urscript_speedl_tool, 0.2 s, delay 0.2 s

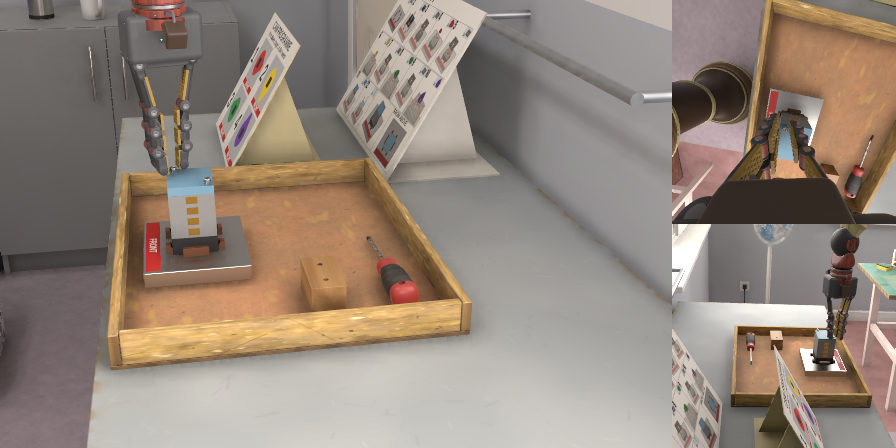R -210 356 1050, 0 100 0, 90 0 43, 16. Base. Camera 494, 0 40 92, 100 0 0

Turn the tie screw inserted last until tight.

speedl(in_tool([0.001, -0.009, 0.003, 0.01, -0.01, -2.18]), a=5)
rq_move(225)
set_base([0.000, 0.000, 0.00])
